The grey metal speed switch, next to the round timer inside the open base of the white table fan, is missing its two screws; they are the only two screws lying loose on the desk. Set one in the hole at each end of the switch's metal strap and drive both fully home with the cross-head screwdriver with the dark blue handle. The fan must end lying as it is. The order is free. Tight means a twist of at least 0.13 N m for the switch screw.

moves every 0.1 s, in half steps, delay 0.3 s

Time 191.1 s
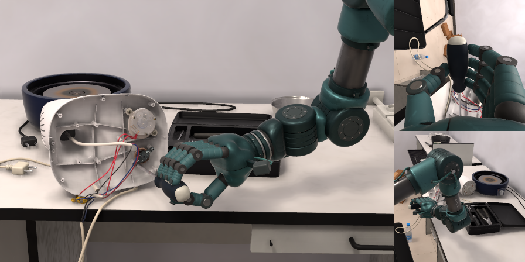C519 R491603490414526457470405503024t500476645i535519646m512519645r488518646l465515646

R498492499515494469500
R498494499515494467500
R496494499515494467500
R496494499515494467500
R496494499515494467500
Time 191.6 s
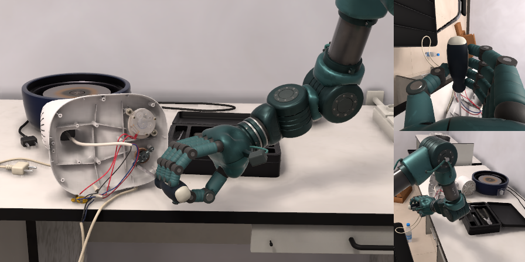C519 R491603490422546457452413493024t500476645i535519646m512519645r488518646l465515646

R496494499515494467500
R496496499515496467500
R496496499515496467500
R494496498515494467500
R494494498517494467500
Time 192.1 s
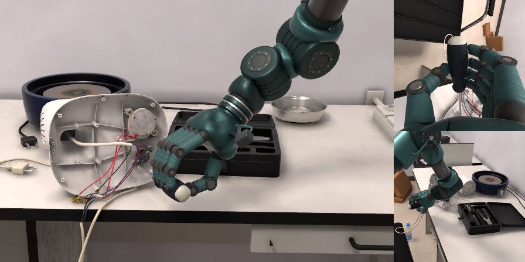C519 R491602490442572461429432480024t500476645i535519646m512519645r488518646l465515646

R494496498517494467500
R494496498515494469500
R495498496515494467500
R494498498515496467500
R495498496515496467500
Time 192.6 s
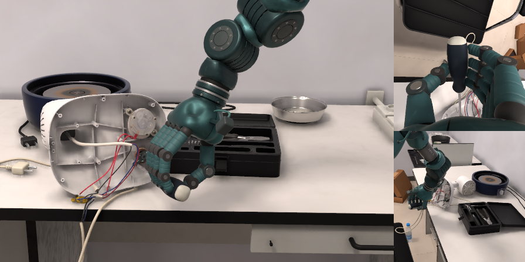C519 R490602489467590470415458469024t500476645i535519646m512519645r488518646l465515646

R494498498515494469500
R494498498515494469500
R495500496515494467500
R495500496515494467500
R493502496517494467500
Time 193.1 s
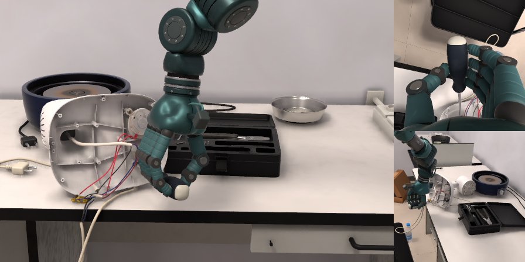C519 R489601489499599483408492461024t500476645i535519646m512519645r488518646l465515646

R495502496517494467500
R495502496515494469500
R496502499510498480500
hold
hold
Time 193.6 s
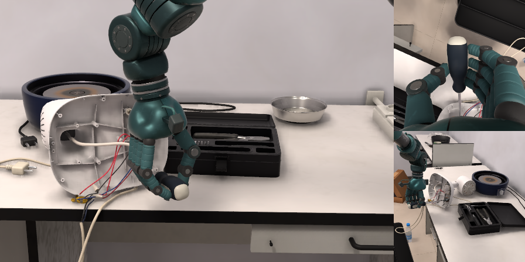C519 R489601489524597495412520457024t500476645i535519646m512519645r488518646l465515646

hold
R500500500
hold
R500502500
hold
R499502502
hold
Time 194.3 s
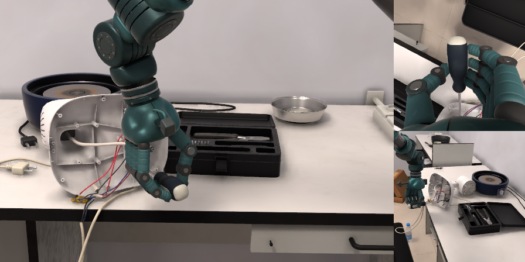C519 R488602489528596497413524458024t500476645i535519646m512519645r488518646l465515646

R499500502
hold
hold
hold
R498500499
hold
hold
R499500502
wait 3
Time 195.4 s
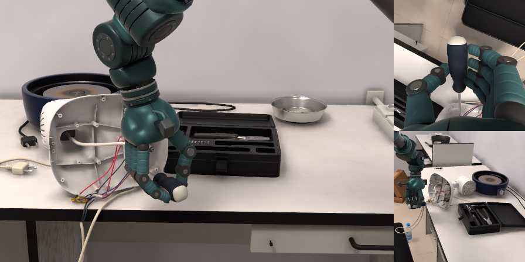C519 R488602489528596497413524458024t500476645i535519646m512519645r488518646l465515646

R499498502
hold
R501500502495500509500
R503500503491502518500
R503498505490504522500
R503500503489504524500
R503498503489504524500t500529487i500488496m500487496r500490497
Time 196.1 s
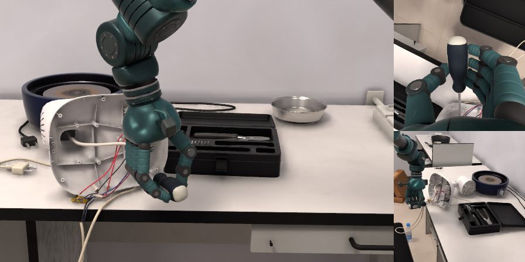C519 R488602489522597494411518457024t500476645i535519646m512519645r488518646l465515646

R503498503489504524500
R501498502489504524500
R501498502489504524500
R503500503487504525500
R503500503487504525500
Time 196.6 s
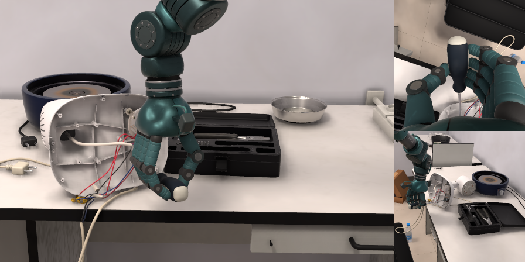C519 R489602489502599485408496460024t500477644i535519646m512520646r488518646l465516646

R503500503489504524500
R503500503489504524500
R503500503489504524500
R503500503489504524500
R503500503489502524500
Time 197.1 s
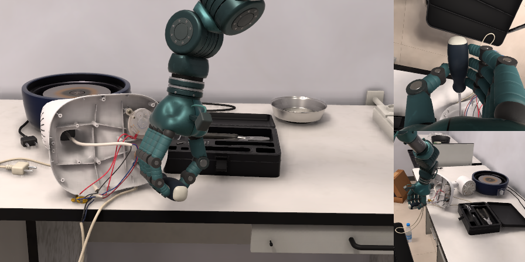C519 R489602490481595476410473465024t500477644i535519646m512520646r488518646l465516646

R503502503489502524500
R503502503489504524500
R503500503487504525500
R503500503489504526500
R503502503489504524500
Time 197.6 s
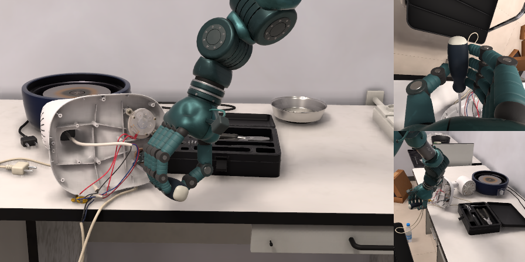C519 R490602490462587469417453471024t500477644i535519646m512520646r488518646l465516646

R501502502489504524500
R501502502489504524500
R503504503489504524500
R503502503489504524500
R503502503489504524500
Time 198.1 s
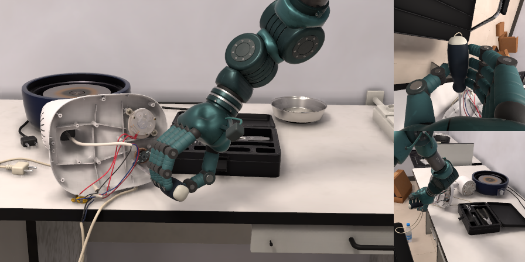C519 R490602490442572462429432480024t500477644i535519647m512520646r488518647l465516646

R501502502489504524500
R501504502489504524500
R501504502489502524500
R501504502489504526500
R501504502489504526500
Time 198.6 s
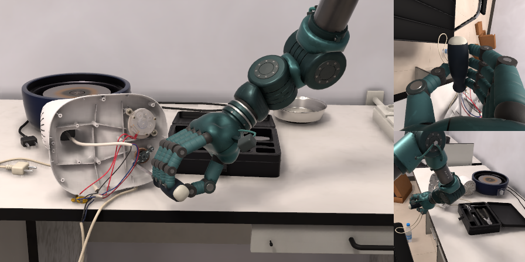C519 R490603490429557459442419488024t500477644i535519647m512520646r488518647l465516646

R501504502489504524500t500527488m500485494
R501502502489504524500
R501502502489504524500
R501504502489504524500
hold
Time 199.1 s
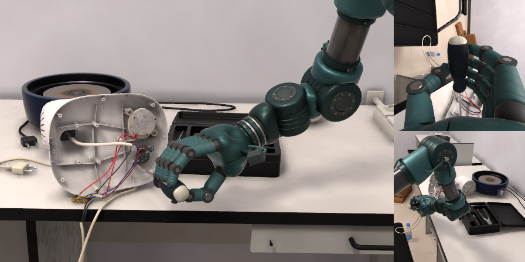C519 R491603490418537457460408498024t500477644i535519647m512520646r488518647l465516646

R499502502498500508500
R499500502
hold
hold
R501500498
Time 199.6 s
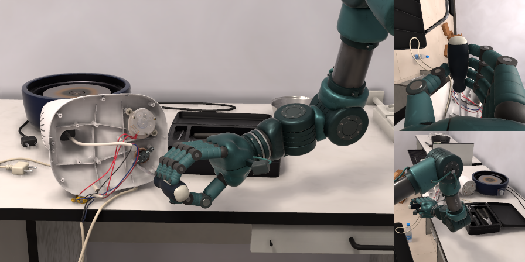C519 R491603490414526456470405503024t500477644i535519647m512520646r488518647l465516646

R501500496
hold
R499498496501500498500
R499496498506498487500
R498496499511496476500
R498494499515494469500
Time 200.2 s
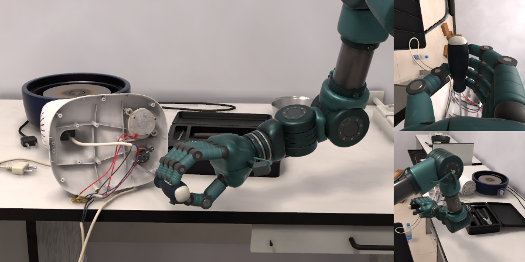C519 R491603490414526457470405503024t500477644i535519647m512520646r488518647l465516646

R498494499515494467500
R496494499515494467500
R496496499515494467500
R496496499515494467500
R496494499515496467500
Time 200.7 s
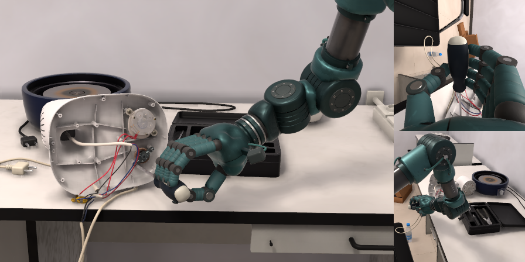C519 R491603490426552457447416490024t500477644i535519647m512520646r488518647l465516646

R496494499515496467500
R496496499515494469500
R494498498515494469500
R494496498517494467500
R494496498517494467500
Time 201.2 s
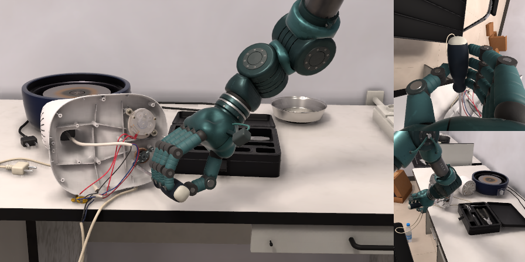C519 R490602490446576463426436478024t500477644i535519646m512520646r488518647l465516646

R494496498515496467500
R495498496515496467500
R494498498515494467500
R494498498515494467500
R494498498515494467500t500527489i500487495m500486495r500488496
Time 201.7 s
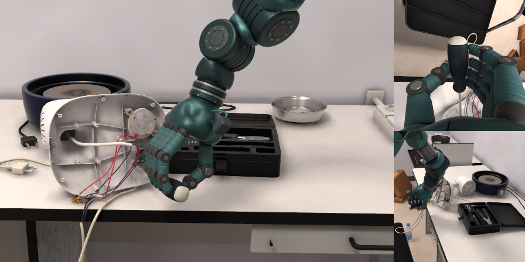C519 R490602489473592472413464467024t500477644i535519646m512520646r488518647l465516646

R495500496517494469500
R495502496515496467500
R495500496515496467500
R494500498515494467500
R495502496515494467500
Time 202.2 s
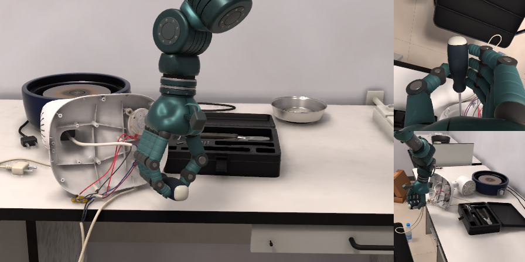C519 R489602489502599485408495460024t500477644i535519646m512520646r488518646l465516646

R495502496515494469500
R497502497510496480500
hold
hold
hold
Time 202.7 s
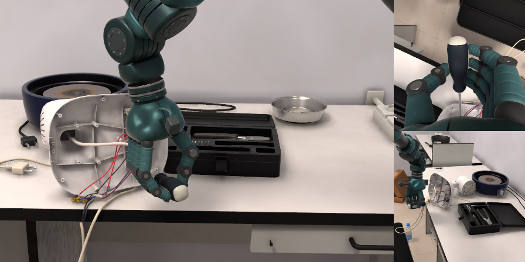C519 R488602489526596496412522457024t500477644i535519646m512520646r488518646l465516646

hold
R499498502
hold
R499500502
R499500502
R499500502
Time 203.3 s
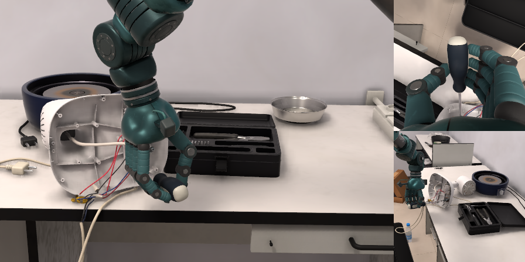C519 R488602489528596497413524457024t500477644i535519646m512520646r488518646l465516646

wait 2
R499500502
hold
R501498502495502509500
R503498503493502519500
R503498505492504523500
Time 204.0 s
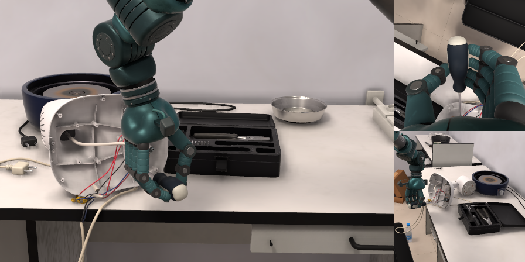C519 R488602489528596497413524457024t500477644i535519646m512520646r488518646l465516646

R503500503489504524500
R503498503489504524500
R503498503489504524500
R503498503489504524500
R503498503487504523500
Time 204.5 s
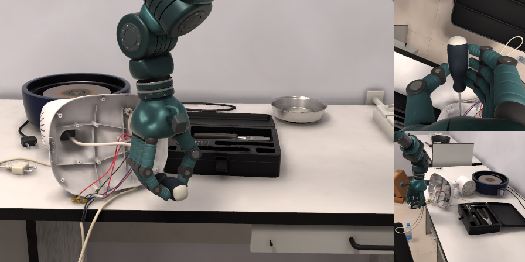C519 R489602490510599489409505459024t500477644i535519646m512520646r488518646l465516646

R503500503487504523500
R503500503489504524500
R503500503489504526500
R503500503489504526500
R503500503489504524500
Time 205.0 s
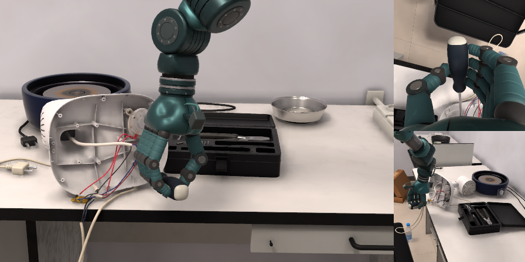C519 R489602490488597479409480463024t500477644i535519646m512520646r488518646l465516646

R503500503489504524500
R503502503489504524500
R503502503489504524500
R503502503489504524500
R503502503489504524500
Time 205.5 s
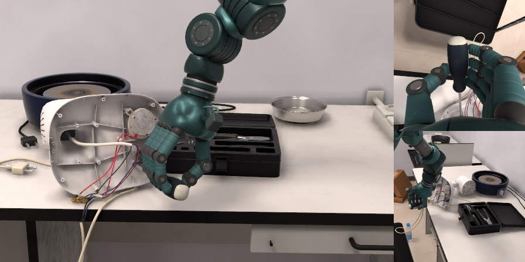C519 R490602490469591471414461468024t500477644i535519646m512520646r488518646l465516646

R503502503489504524500
R503502503489504524500
R503502503489504524500
R501502502489504524500
R501502502489504524500
